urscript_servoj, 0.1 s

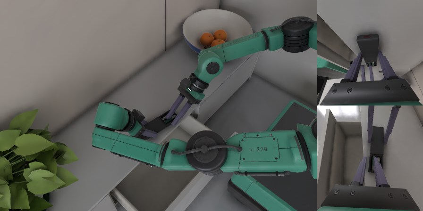R joints 69 1 -91 53 -80 41 -41, 477 214 290, 11 65 -75, 99 -17 0, 22. L joints 63 41 -58 26 -82 93 59, 513 294 281, -9 -52 -85, 99 -17 0, 47. Torso joints 183. Camera 154 607 1069, 41 -42 -81, -73 -68 -2
servoj([1.2029, 0.0200, -1.5849, 0.9203, -1.4022, 0.7232, -0.7133]) # right
rq_move(186) # right
servoj([1.0916, 0.7174, -1.0178, 0.4478, -1.4389, 1.6283, 1.0257]) # left
rq_move(105) # left
set_torso([0.183])

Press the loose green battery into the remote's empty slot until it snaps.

servoj([1.2102, 0.0212, -1.5852, 0.9238, -1.4033, 0.7290, -0.7035]) # right
servoj([1.0900, 0.7199, -1.0167, 0.4508, -1.4379, 1.6277, 1.0266]) # left
rq_move(137) # left
